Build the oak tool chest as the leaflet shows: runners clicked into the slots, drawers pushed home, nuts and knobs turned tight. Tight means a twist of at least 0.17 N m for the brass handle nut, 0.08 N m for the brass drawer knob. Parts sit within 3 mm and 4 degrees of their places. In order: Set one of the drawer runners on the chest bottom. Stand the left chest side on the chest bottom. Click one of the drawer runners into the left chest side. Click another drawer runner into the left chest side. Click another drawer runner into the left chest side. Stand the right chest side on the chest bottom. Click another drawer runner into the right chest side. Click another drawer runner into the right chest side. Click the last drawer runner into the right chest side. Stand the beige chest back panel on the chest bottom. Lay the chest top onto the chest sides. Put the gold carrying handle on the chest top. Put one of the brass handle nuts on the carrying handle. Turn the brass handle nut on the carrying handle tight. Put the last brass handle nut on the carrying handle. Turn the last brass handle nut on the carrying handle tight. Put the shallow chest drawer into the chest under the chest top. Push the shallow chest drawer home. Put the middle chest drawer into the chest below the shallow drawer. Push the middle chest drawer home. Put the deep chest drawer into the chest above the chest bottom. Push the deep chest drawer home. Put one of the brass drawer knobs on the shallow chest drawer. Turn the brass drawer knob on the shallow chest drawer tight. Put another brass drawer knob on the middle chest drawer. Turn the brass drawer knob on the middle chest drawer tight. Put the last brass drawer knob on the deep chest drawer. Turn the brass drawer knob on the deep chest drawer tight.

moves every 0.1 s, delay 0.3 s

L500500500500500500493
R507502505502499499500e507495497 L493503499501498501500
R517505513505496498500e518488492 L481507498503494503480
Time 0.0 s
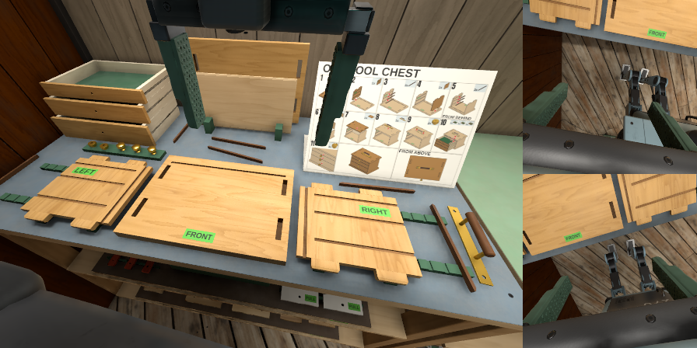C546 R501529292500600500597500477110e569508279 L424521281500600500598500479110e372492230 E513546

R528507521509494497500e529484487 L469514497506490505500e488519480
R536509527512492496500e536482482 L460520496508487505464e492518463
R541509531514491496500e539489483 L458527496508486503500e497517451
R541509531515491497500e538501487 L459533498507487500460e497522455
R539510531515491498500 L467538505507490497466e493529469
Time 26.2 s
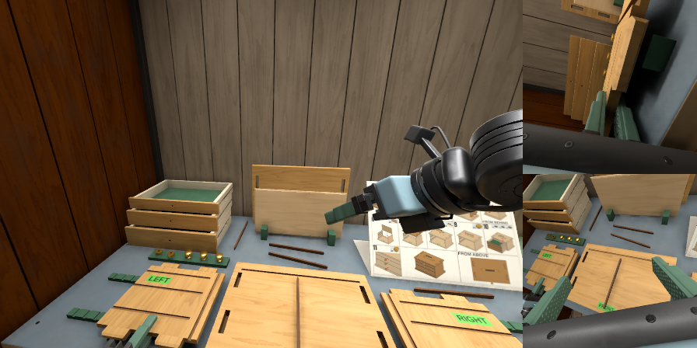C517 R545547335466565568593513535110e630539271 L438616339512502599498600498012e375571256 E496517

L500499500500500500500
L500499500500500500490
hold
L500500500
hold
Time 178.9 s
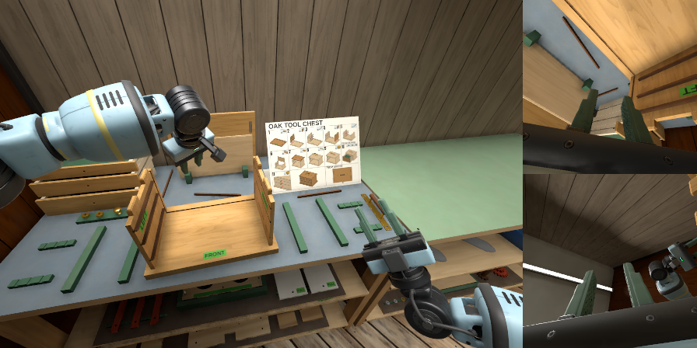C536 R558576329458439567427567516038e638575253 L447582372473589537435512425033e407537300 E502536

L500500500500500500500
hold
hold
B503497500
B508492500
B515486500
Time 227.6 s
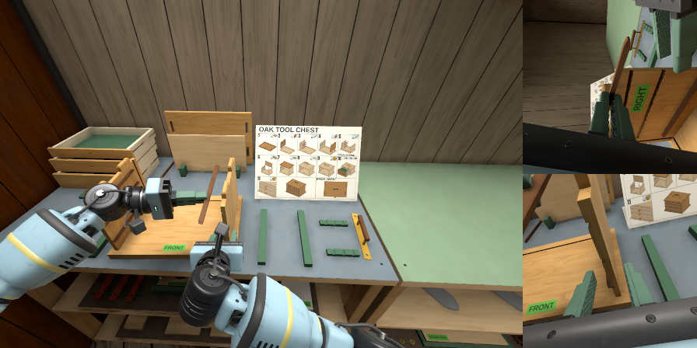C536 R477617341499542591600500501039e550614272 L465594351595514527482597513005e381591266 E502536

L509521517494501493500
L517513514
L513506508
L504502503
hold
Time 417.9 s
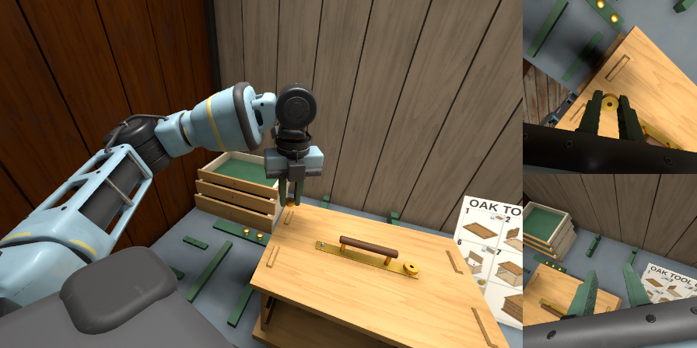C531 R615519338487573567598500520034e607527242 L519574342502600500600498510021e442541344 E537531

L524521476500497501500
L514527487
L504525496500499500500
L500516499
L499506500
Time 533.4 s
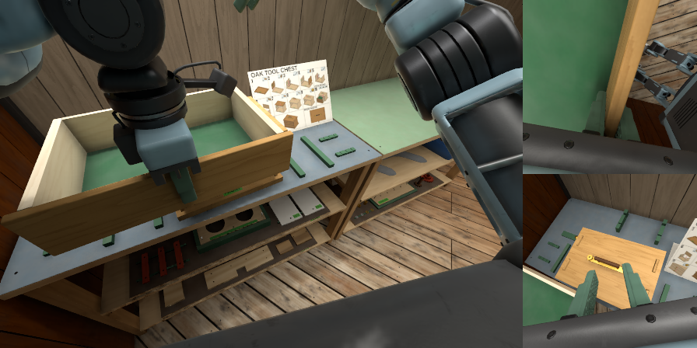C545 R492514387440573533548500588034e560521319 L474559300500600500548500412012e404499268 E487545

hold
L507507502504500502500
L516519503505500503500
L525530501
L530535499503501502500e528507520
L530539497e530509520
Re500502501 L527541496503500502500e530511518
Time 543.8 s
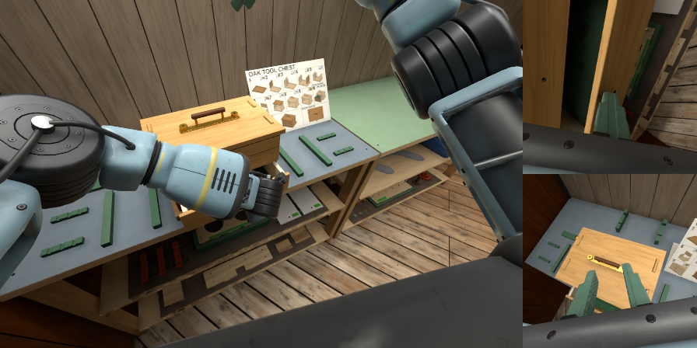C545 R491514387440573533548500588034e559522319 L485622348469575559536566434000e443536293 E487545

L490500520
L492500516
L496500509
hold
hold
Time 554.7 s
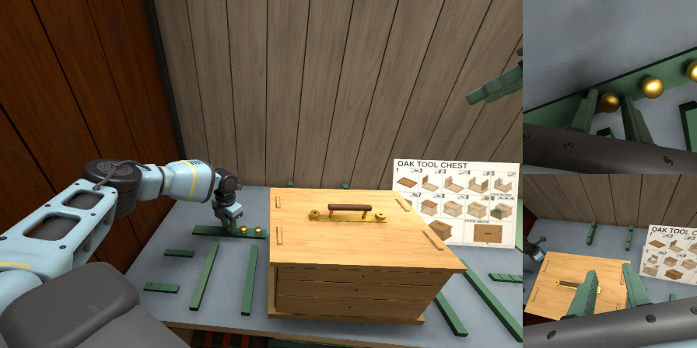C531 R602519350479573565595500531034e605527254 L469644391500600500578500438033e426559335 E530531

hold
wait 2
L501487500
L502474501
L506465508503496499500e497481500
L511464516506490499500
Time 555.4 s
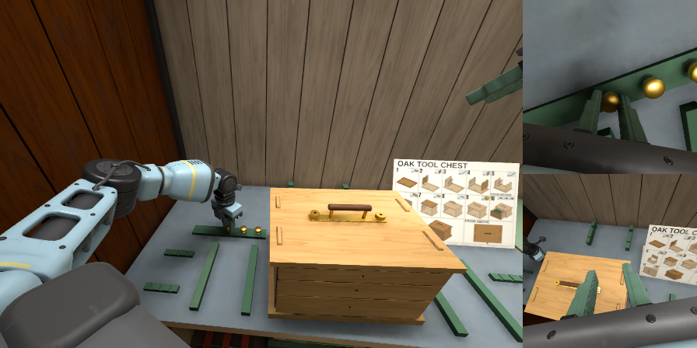C531 R602519350479573565595500531034e605527254 L469644391500600500579500438024e426559335 E530531

L518468526507487498500
L524476533506487498500
L527481538506488498500
L526482538507489498500
L521484531506490498500
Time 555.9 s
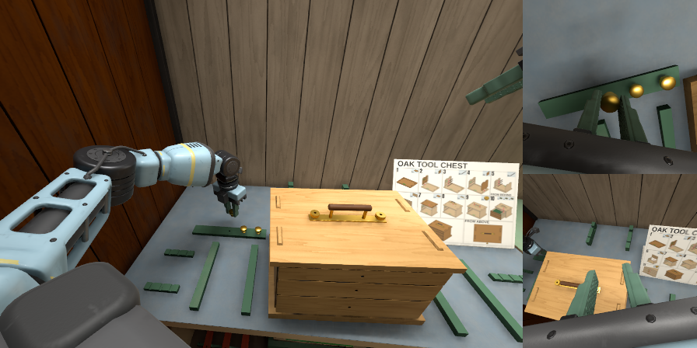C531 R602519350479573565595500531034e605527254 L474628398502600507586502448024e427551336 E530531

L515488522505492498500
L508494512
hold
L500500501
hold
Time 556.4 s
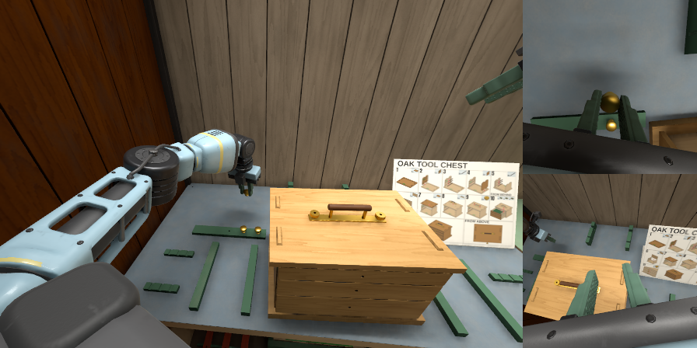C531 R602519350479573565595500531034e605527254 L486619415503598518594503467024e448553338 E530531

hold
B499499501
B494496504
B484491510
B472484516
L499496496501499499500 B462478523
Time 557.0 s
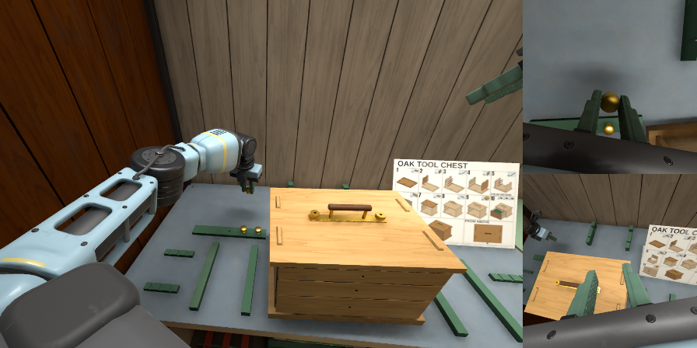C531 R602519350479573565595500531034e605527254 L486618416503598519594503467024e450553338 E530531

B455473528
B449469531
B447468532
B448468532
B450470531
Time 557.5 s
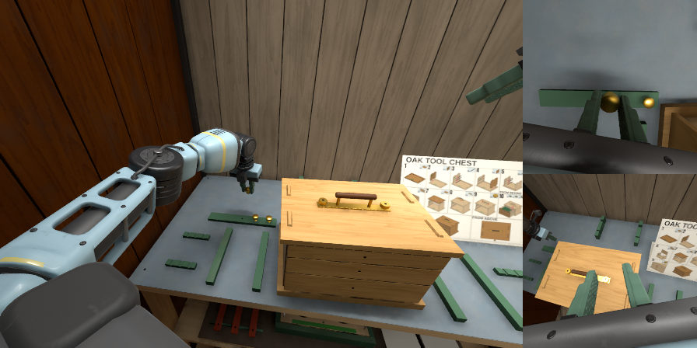C531 R602519350479573565595500531034e605527254 L486618416503598519595503468024e450553338 E530531

B455473528
B462477524
B472483518
B483490511
L501502503499500501500
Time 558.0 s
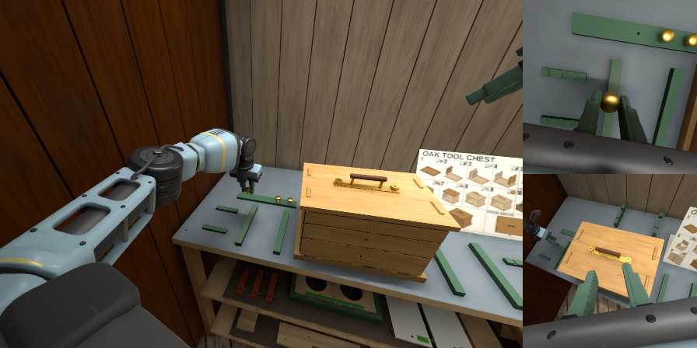C531 R602519350479573565595500531034e605527255 L486618416504598519595503468024e449553339 E530531

hold
hold
hold
hold
hold
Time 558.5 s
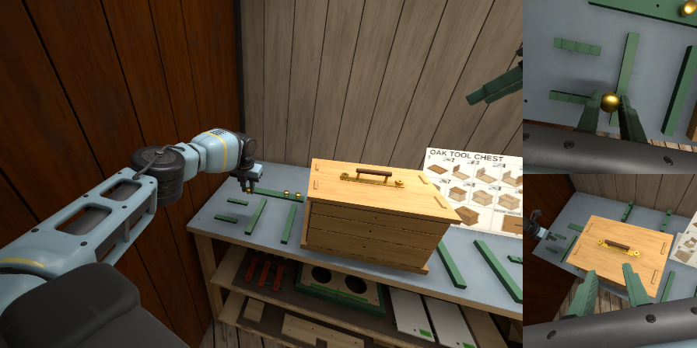C531 R602519350479573565595500531034e605527254 L486618416503598519595503468024e450553338 E530531

hold
hold
hold
hold
L509498491503502500500
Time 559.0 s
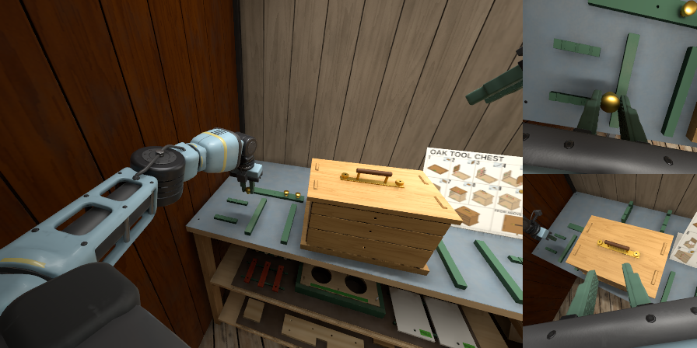C531 R602519350479573565595500531034e605527254 L486618416503598519595503468024e450553338 E530531

L519498482507504499500
L525498475509505499500
L527499471510506498500
L530499467511506498500e483488498
L531499464513506498500e488487498
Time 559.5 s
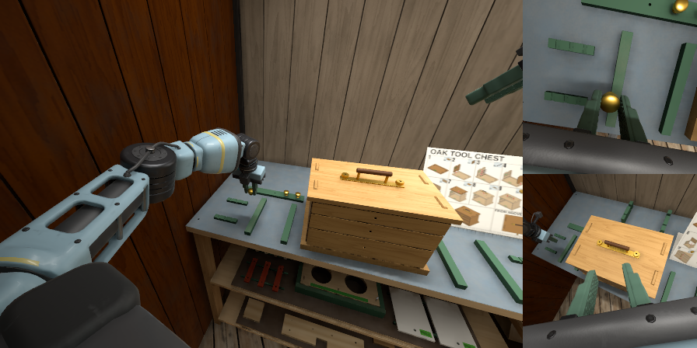C531 R602519350479573565595500531034e605527254 L490618413503597524594505465024e444551338 E530531

L531500461514506498500e493490499
L529502459514505497500e498495500
L529501459514505497500
L529500460515505497500
L528501460516504497500
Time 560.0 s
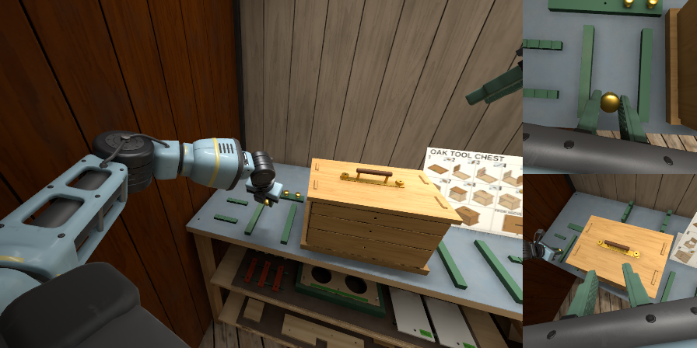C531 R602520350479573565595500531034e605527254 L506617395510589545590512457024e436545337 E530531

L529500460516503497500e525507501
L530499461516502497500e532507500
L530498462517502496500e538510499
L531498462517502496500e544514497
L533496465517501496500e548515493
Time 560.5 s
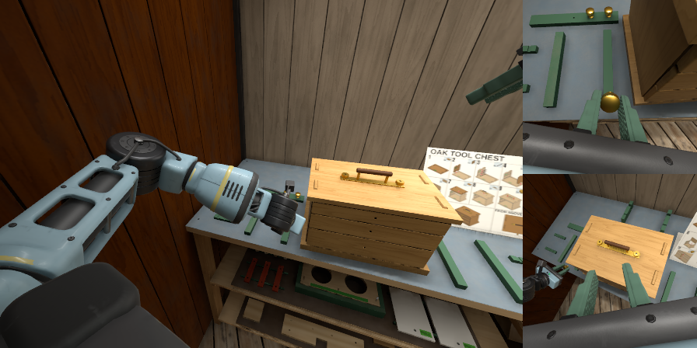C531 R602519350479573565595500531034e605527254 L523618373518572568587521455024e443546338 E530531

L536492468517501496500e552514488
L538491470517500496500e553514484
L541490472517500496500e554514480
L543487476517500496500e551512476
L545485481516500496500e547510473
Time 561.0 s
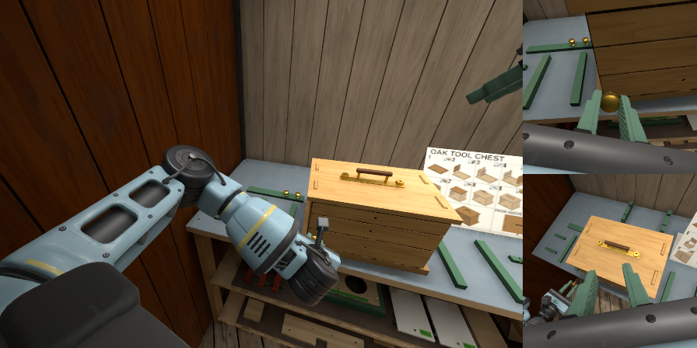C531 R602519350479573565595500531034e605527254 L541615354524545586587529460024e467553335 E530531

L546484486515499497500e544507471
L546483495514499497500e538506471
L545483504513500496500e532506472
L535486515510500497500
L520494522
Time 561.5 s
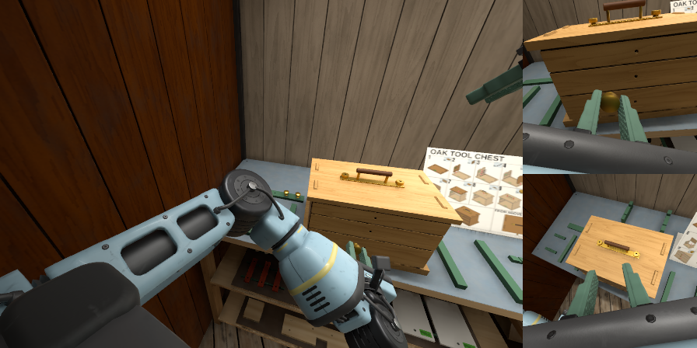C531 R602519350479573565595500531034e605527254 L565608342525515596590534471024e494559322 E530531

L507499520
L501500511e496504504
hold
hold
L500499502
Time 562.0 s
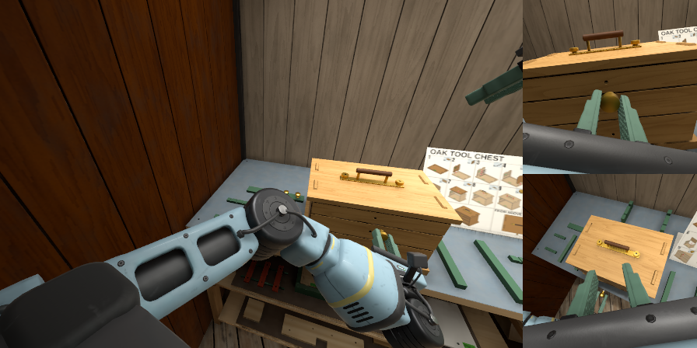C531 R602520350479573565595500531034e605527254 L580602349525500597591534477024e504562314 E530531

L500499508
L501499515501499501500
L502499517
L502500515500499500500
L502500509500499500500
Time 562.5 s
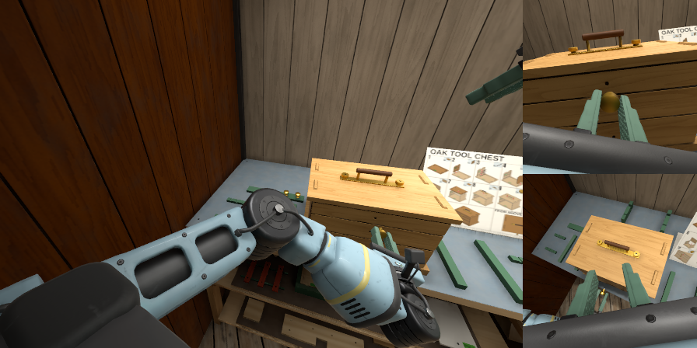C531 R602519350479573565595500531034e605527254 L580602351525500597591534476024e503563315 E530531

L501500503
hold
hold
L500500501
L500500503
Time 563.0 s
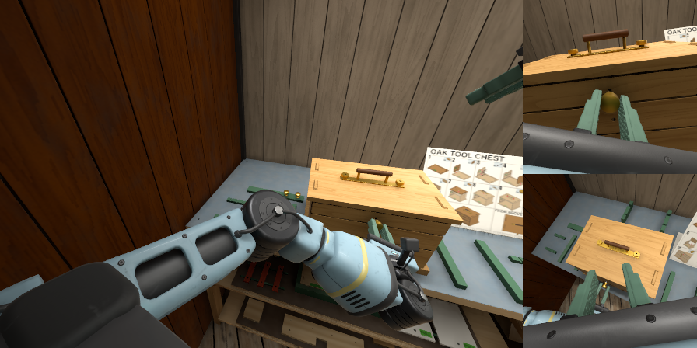C531 R602519350479573565595500531034e605527254 L581602358523499597591535478024e503564314 E530531

L500501504
L501501504
L501500504
L501500503
L501500504
L502500506
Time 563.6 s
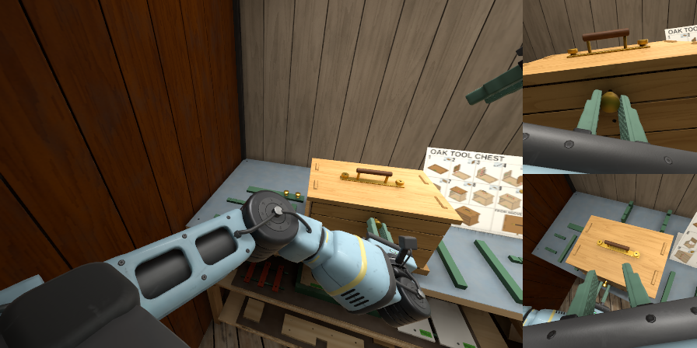C531 R602519350479573565595500531034e605527254 L581602359523499597591535478024e502564314 E530531

L500500500
hold
hold
hold
hold
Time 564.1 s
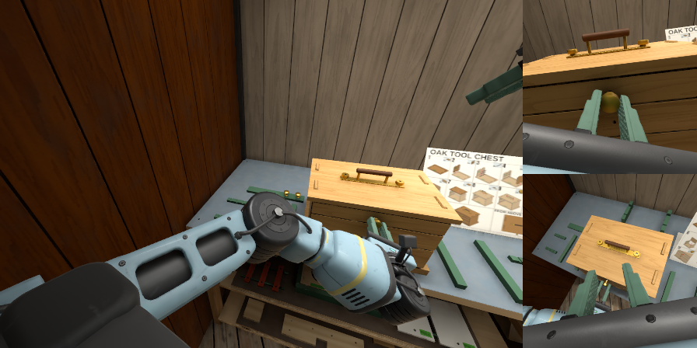C531 R602519350479573565595500531034e605527254 L581602360523499597591535478024e503564315 E530531

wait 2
L500501501
L501501501
L501502501
hold
L501500501
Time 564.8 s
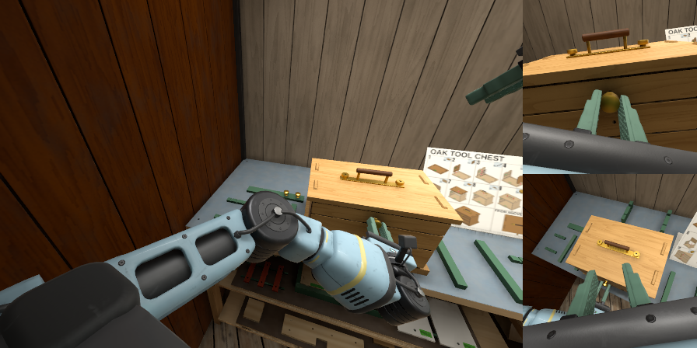C531 R602519350479573565595500531034e605527254 L581602360523499597591535478024e502564315 E530531

L502499501
hold
hold
L501498501
hold
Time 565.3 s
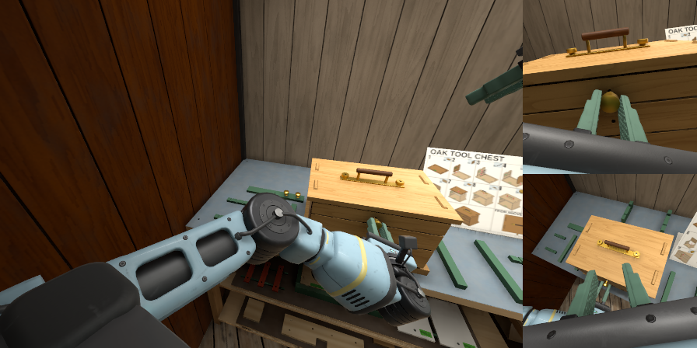C531 R602519350479573565595500531034e605527254 L582603360523499597591535478024e503565314 E530531

L500497502
hold
L499497502500500500500
hold
L498499502
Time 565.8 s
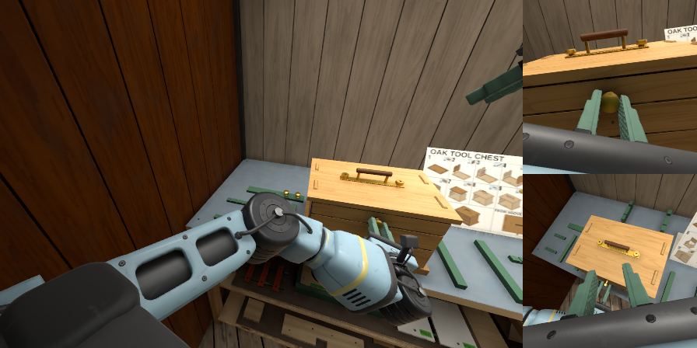C531 R602519350479573565595500531034e605527254 L582602360524500597591535478024e503564314 E530531

hold
L498500501
L498501501
L498502502
hold
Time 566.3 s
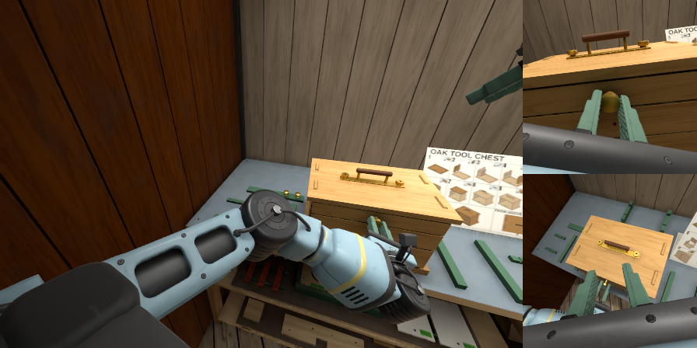C531 R602519350479573565595500531034e605527254 L581601360523500597591535478023e502564315 E530531

L499503502
L500504502
L500500501500500500500
hold
hold
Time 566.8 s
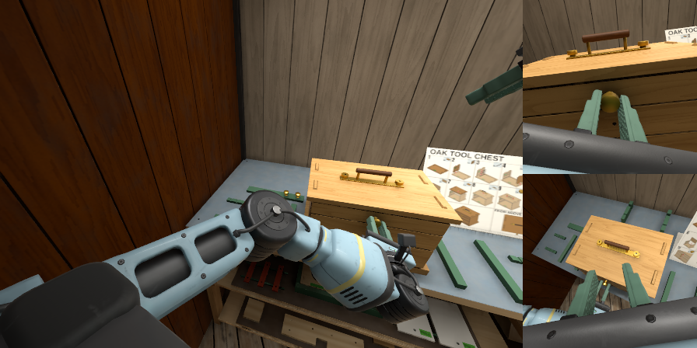C531 R602519350479573565595500531034e605527254 L581602360524499597591535478023e502564315 E530531

hold
hold
L499500501501500503500
L499501501504500516500
L500501501508500530500
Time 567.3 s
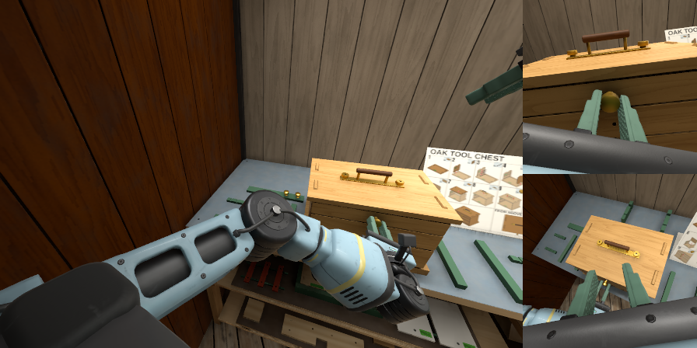C531 R602519350479573565595500531034e605527254 L581602360524499597591535478023e502564315 E530531

L500501501510500537500
L500501501510500537500
L500501501510500538500
L500500501510500538500
L500501502510500538500
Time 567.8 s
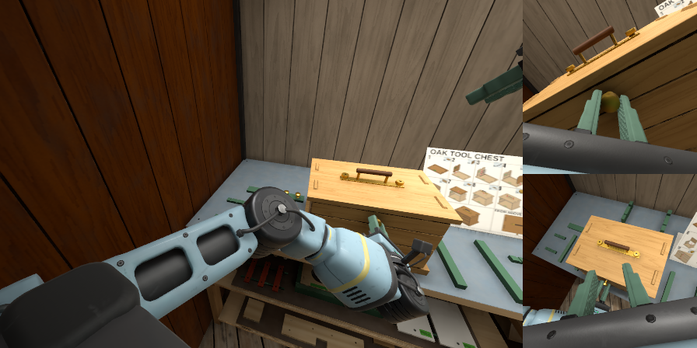C531 R602519350479573565595500531034e605527254 L581601360524499597566573485023e503561314 E530531

L500501501510500537500
L500500501510500537500
L500500501510500537500
L500500502510500538500
L500501501510500538500
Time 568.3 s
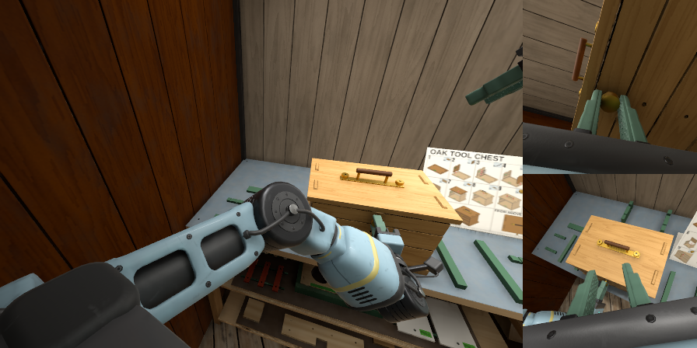C531 R602519350479573565595500531034e605527254 L581601360524499597502600501023e506557312 E530531

L500501501510500538500
L500500502510500538500
L500500502510500537500e503497497
L500500501510500537500
L500500501510500537500e501499499
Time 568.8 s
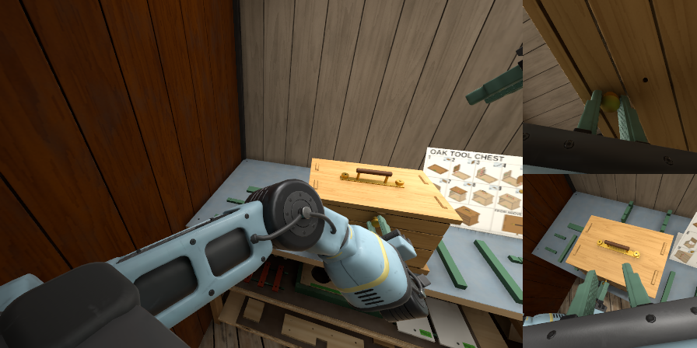C531 R602519350479573565595500531034e605527254 L582601360524499597436575517023e510552308 E530531

L500500501510500538500e500500500
L500500501510500538500e499500501
L500500501510500537500
L500501501510501537500e500500500
L500500501510501538500e498501502
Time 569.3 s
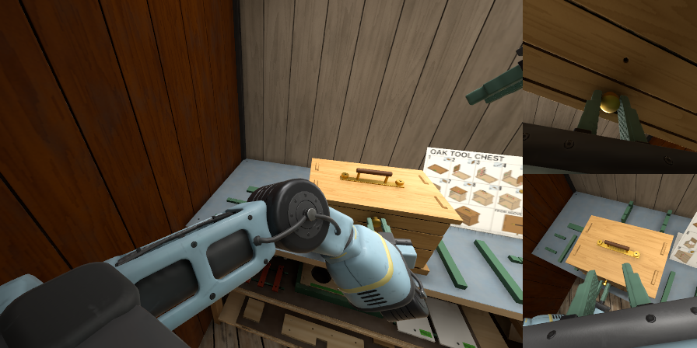C531 R602519350479573565595500531034e605527254 L582601360524499597404511524023e511551307 E530531

L500500502510500538500e499501501
L500501501510500537500e501500500
L500501501510500537500e500500500
L500500501510500538500e500500500
R500500501 L500500501500500500500e500500500
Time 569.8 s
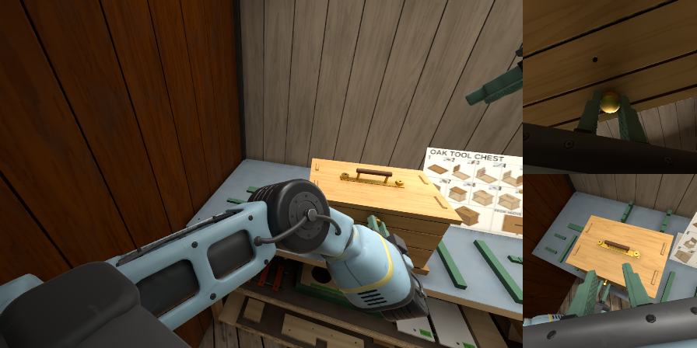C531 R602520350479573565595500531034e605527254 L582601360524499597421441519023e511551307 E530531

hold
hold
hold
hold
L500500501500500500519
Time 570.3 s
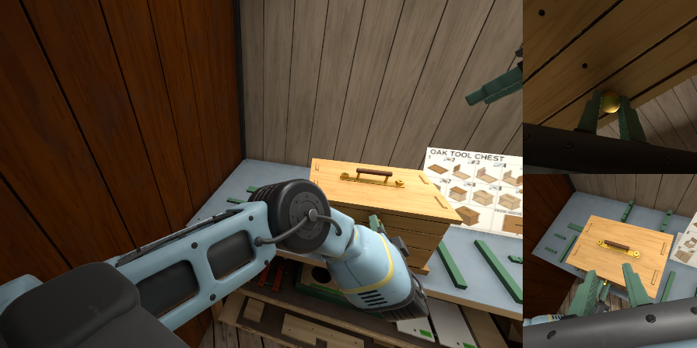C531 R602520350479573565595500531034e605527254 L582601360524499597436425515023e511550307 E530531

hold
hold
hold
L500501499500500499500
L501500498496500486500e493510509
L502499498491501465500e481526521
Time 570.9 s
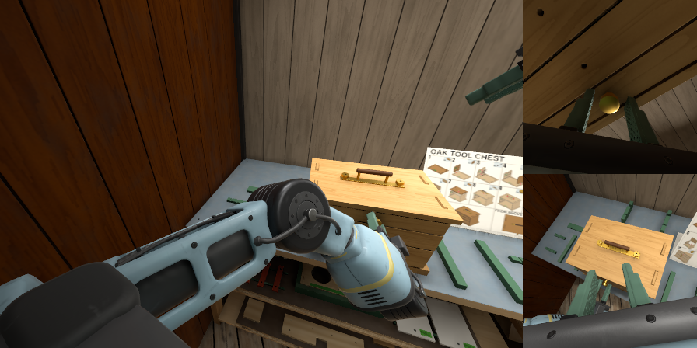C531 R602520350479573565595500531034e605527254 L582601361524499597436425515042e511550307 E530531

L501499500488501451500e474538524
L499498502486501446500
L499498502486501446500
L501498500486501447500
L500500499486500448500
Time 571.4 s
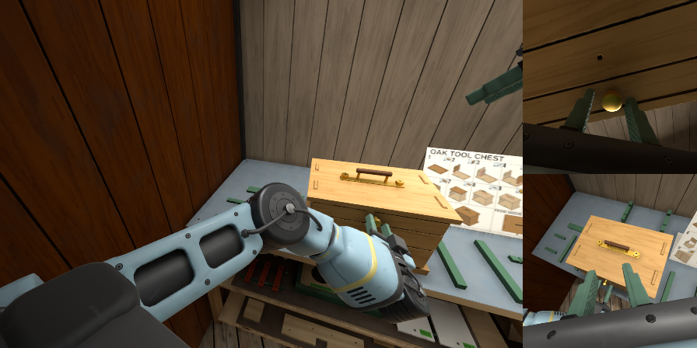C531 R602519350479573565595500531034e605527254 L582601360525499597410462522042e504560313 E530531

R500501500 L500500500486500447500
L500500501486501448500
L500500500486501448500e493516500
L500499500486501447500
L500499500485501447500
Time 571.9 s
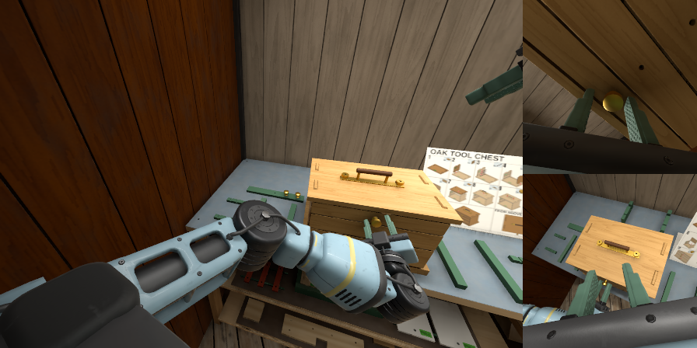C531 R602519350479573565595500531034e605527254 L582601360524498597423560520042e498572316 E530531

L500500500485501447500e494518496
L500500500486501448500
L500500500486501448500
L500500500485501448500e496516494
L500499500486501447500
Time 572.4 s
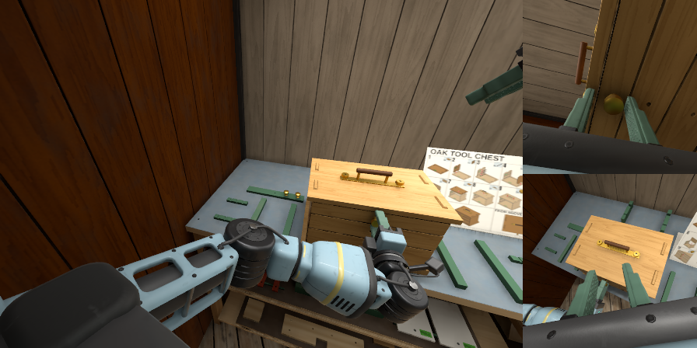C531 R602519350479573565595500531034e605527254 L581601360525498597511599499042e494582315 E530531

L500499501486501447500
L500501500485501448500e498515492
L500499500486501448500
L500499500486501447500
L500500500486501448500e499512491
